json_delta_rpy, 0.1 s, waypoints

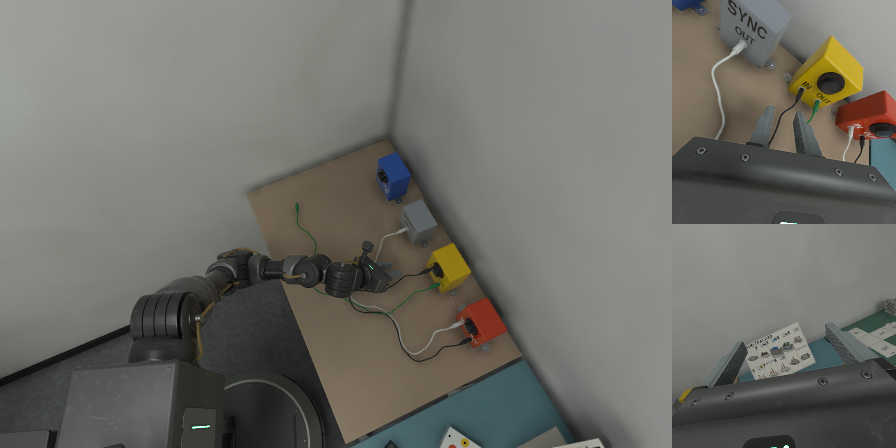R 473 -446 508, 99 13 -7, 12 -98 -13, 110. L 553 446 95, 74 28 -61, 55 -78 31, 28. Base. Camera 396 77 1200, 0 43 -90, 100 -7 -3

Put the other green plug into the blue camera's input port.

{"right": {"position": {"x": -0.3, "y": 0.4, "z": -0.1}}, "left": {"position": {"x": -48.2, "y": 32.4, "z": 4.2}, "rotation": {"roll": 2.3, "pitch": 2.7, "yaw": 10.1}}, "base": {"forward": -0.1, "left": 0.0, "turn_left": 0.0}}
